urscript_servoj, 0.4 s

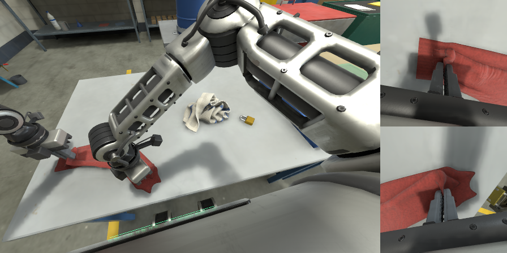R joints 99 -14 -118 100 -85 59 -15, 267 106 24, 0 0 -100, -83 -56 0, 4. L joints 91 71 -113 106 84 -69 37, 392 358 23, 0 0 -100, 3 -100 0, 4. Torso joints 409. Base. Head -14 54. Camera 111 -18 452, 57 -14 -81, -24 -97 0
servoj([1.7287, -0.2365, -2.0526, 1.7375, -1.4869, 1.0327, -0.2551]) # right
rq_move(246) # right
servoj([1.5900, 1.2461, -1.9680, 1.8483, 1.4735, -1.2038, 0.6456]) # left
rq_move(245) # left
set_torso([0.409])
set_base([0.000, 0.000, 0.0000])
set_head([-0.2454, 0.9421])

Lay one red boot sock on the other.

servoj([1.7172, -0.2240, -2.0675, 1.8253, -1.6148, 1.0158, -0.1319]) # right
rq_move(171) # right
servoj([1.5651, 1.2804, -1.9624, 1.8017, 1.5216, -1.1551, 0.5497]) # left
rq_move(194) # left
set_torso([0.410])
set_base([0.000, 0.000, 0.0001])
